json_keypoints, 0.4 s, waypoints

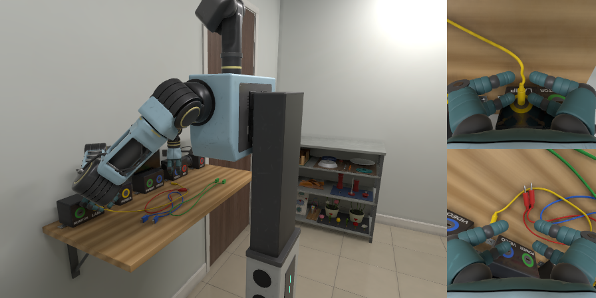R 443 -179 75, -1 0 -100, -58 81 0, 33, tips 19 -24 109, 19 24 109, -19 24 109, -19 -24 109. L 489 177 31, 0 0 -100, -2 100 0, 18, tips 19 18 108, 19 -16 108, -19 -17 107, -19 17 107. Base. Camera -342 734 472, 49 -84 -22, -87 -50 0
{"right": {"points": [443.8, -178.7, 194.7, 458.2, -200.3, 74.7, 427.7, -157.5, 74.8], "thumb": [18.6, -24.4, 109.0], "index": [18.6, 24.3, 109.2], "middle": [-18.6, 24.3, 109.2], "ring": [-18.6, -24.3, 109.2]}, "left": {"points": [488.3, 176.9, 151.0, 488.1, 195.7, 31.0, 489.0, 158.2, 31.0], "thumb": [18.6, 17.6, 108.2], "index": [18.6, -16.1, 108.0], "middle": [-18.6, -17.5, 107.5], "ring": [-18.6, 17.3, 107.5]}, "base": [0.0, 0.0, 0.000]}

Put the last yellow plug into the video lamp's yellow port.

{"right": {"points": [474.0, -233.0, 161.4, 479.1, -258.5, 41.3, 468.9, -207.0, 41.4], "thumb": [18.6, -24.5, 109.0], "index": [18.6, 24.4, 108.9], "middle": [-18.6, 24.4, 108.9], "ring": [-18.6, -24.4, 108.9]}, "left": {"points": [483.0, 176.9, 155.3, 482.4, 203.8, 35.3, 483.7, 150.1, 35.2], "thumb": [18.6, 24.6, 109.2], "index": [18.6, -25.1, 109.0], "middle": [-18.6, -25.5, 109.4], "ring": [-18.6, 25.3, 109.5]}, "base": [0.2, 0.0, 0.000]}
